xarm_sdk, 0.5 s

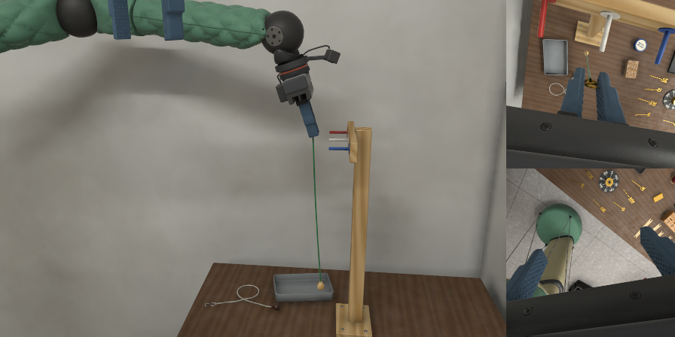R 425 -481 687, 0 0 -100, 0 -100 0, 110. L 870 -362 470, 19 -24 -95, -78 -62 0, 15. Camera 132 -993 693, 64 71 -30, 74 -67 -3
right.set_servo_cartesian([425.4, -481.0, 687.5, -179.9, 0.1, 0.1])
right.set_gripper_position(850)
left.set_servo_cartesian([870.2, -362.2, 469.7, -179.8, -17.8, -51.7])
left.set_gripper_position(117)

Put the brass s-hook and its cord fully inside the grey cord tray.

right.set_servo_cartesian([425.3, -481.1, 687.4, -179.8, 0.1, 0.1])
left.set_servo_cartesian([885.0, -311.6, 507.0, -180.2, -16.3, -51.5])
left.set_gripper_position(92)
